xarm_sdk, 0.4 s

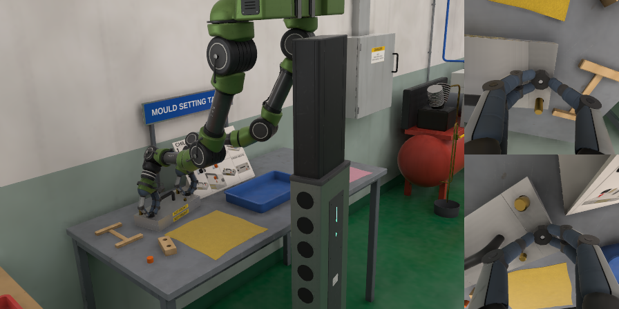R 577 -47 70, -1 -2 -100, -30 -95 2, 20, tips 0 -19 144, 12 17 146, -12 18 146. L 556 206 72, 0 -1 -100, -6 100 -1, 20, tips 0 19 144, 12 -18 145, -12 -17 145. Base. Camera -739 1349 833, 57 -76 -30, -81 -59 -5
right.set_servo_cartesian([576.9, -47.2, 70.2, 178.9, 0.3, -17.4])
right.set_gripper_position(134)
right.move_thumb(0.0, -19.2, 144.3)
right.move_index(11.5, 17.1, 145.8)
right.move_middle(-11.5, 18.3, 145.6)
left.set_servo_cartesian([556.4, 206.3, 71.5, -179.2, -0.2, -176.4])
left.set_gripper_position(131)
left.move_thumb(0.0, 19.1, 144.0)
left.move_index(11.5, -17.9, 145.5)
left.move_middle(-11.5, -17.2, 145.2)
base.move(0.0, 0.0, 0.0)

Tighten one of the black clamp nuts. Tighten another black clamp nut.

right.set_servo_cartesian([574.6, -47.4, 69.5, 180.0, 0.1, -53.7])
right.set_gripper_position(34)
right.move_thumb(0.0, 5.6, 132.8)
right.move_index(11.5, -0.3, 138.8)
right.move_middle(-11.5, -0.2, 138.1)
left.set_servo_cartesian([557.1, 206.0, 69.6, -180.0, -0.3, -228.8])
left.set_gripper_position(33)
left.move_thumb(0.0, -7.4, 131.5)
left.move_index(11.5, 3.1, 136.5)
left.move_middle(-11.5, 1.8, 137.2)
base.move(0.0, -0.1, 0.0)
